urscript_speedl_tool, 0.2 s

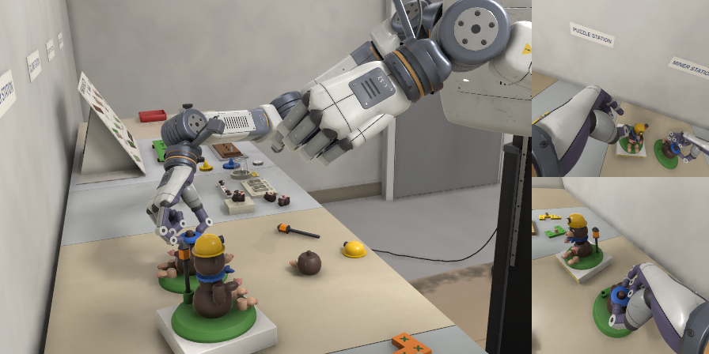R -147 399 881, 37 88 -29, -62 0 -79, 21, tips 17 21 107, 17 71 108, 6 44 67, -10 42 60, -22 40 55. L 24 159 628, -56 64 52, 68 0 73, 11, tips 15 -28 125, 15 -66 125, 6 -44 74, -10 -40 66, -22 -39 59. Base. Camera 470, -1 31 95, 100 4 0

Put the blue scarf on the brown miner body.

speedl(in_tool([-0.006, 0.001, 0.012, 0.00, 0.00, 0.00]), a=5) # right
rq_move(206) # right
set_thumb([0.007, 0.004, -0.002]) # right
set_index([0.000, 0.000, 0.000]) # right
set_middle([0.000, 0.000, 0.007]) # right
set_ring([0.000, 0.000, 0.000]) # right
set_little([0.000, 0.000, 0.000]) # right
speedl(in_tool([0.000, 0.000, 0.000, 0.00, 0.00, 0.00]), a=5) # left
rq_move(226) # left
set_thumb([0.000, 0.000, 0.000]) # left
set_index([0.000, 0.000, 0.000]) # left
set_middle([0.000, 0.000, 0.000]) # left
set_ring([0.000, 0.000, 0.000]) # left
set_little([0.000, 0.000, 0.000]) # left
set_base([0.000, 0.000, 0.00])
